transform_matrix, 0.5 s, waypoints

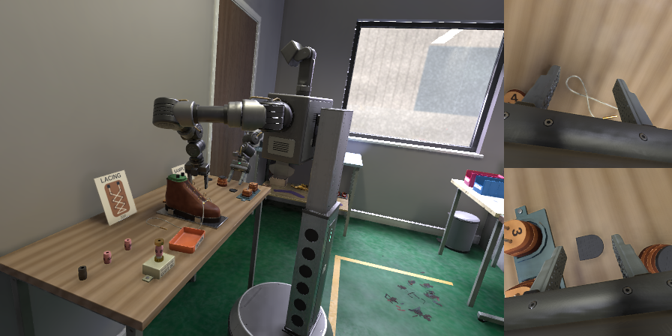R 413 -67 54, -6 61 -79, 100 9 0, 61. L 467 180 79, 8 -24 -97, -95 -32 0, 71. Base. Camera -401 1191 544, 47 -84 -26, -85 -51 9
right matrix: -0.067 0.996 -0.055 0.413 0.786 0.087 0.612 -0.067 0.615 -0.002 -0.789 0.054; gripper: 0.061
left matrix: 0.309 -0.948 0.077 0.467 -0.917 -0.318 -0.240 0.180 0.252 0.004 -0.968 0.079; gripper: 0.071
base: 0.000 0.000 0.000

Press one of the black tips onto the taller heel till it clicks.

right matrix: -0.067 0.996 -0.055 0.413 0.786 0.086 0.613 -0.067 0.615 -0.002 -0.788 0.054
left matrix: 0.781 -0.620 0.073 0.522 -0.617 -0.784 -0.061 0.255 0.095 0.003 -0.995 0.062
